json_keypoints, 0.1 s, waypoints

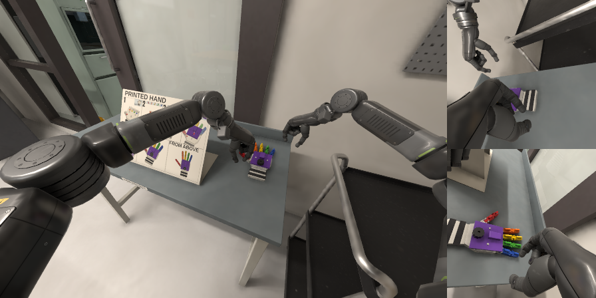R 557 -423 122, 0 0 -100, 88 47 0, 21, tips 15 22 124, 15 72 125, 6 44 74, -10 40 66, -22 39 59. L 498 -182 123, 0 0 -100, 0 100 0, 5, tips 15 -32 125, 15 -62 125, 6 -44 74, -10 -40 66, -21 -40 60. Base. Head -14 32. Camera 143 -25 470, 76 -20 -62, -24 -97 3
{"right": {"points": [556.8, -423.0, 241.9, 538.6, -432.4, 121.9, 574.8, -412.9, 121.9], "thumb": [15.1, 21.8, 124.3], "index": [15.1, 72.2, 125.4], "middle": [5.9, 43.6, 73.7], "ring": [-10.0, 40.0, 65.9], "little": [-21.6, 39.3, 59.3]}, "left": {"points": [498.1, -181.6, 243.0, 498.0, -169.0, 123.0, 497.9, -194.3, 123.1], "thumb": [14.8, -32.4, 124.6], "index": [15.4, -61.6, 125.2], "middle": [6.3, -43.7, 74.4], "ring": [-9.9, -40.2, 66.2], "little": [-21.5, -39.5, 59.9]}, "base": [0.0, 0.0, 0.000], "head": [-0.240, 0.551]}

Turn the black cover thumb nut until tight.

{"done": true}
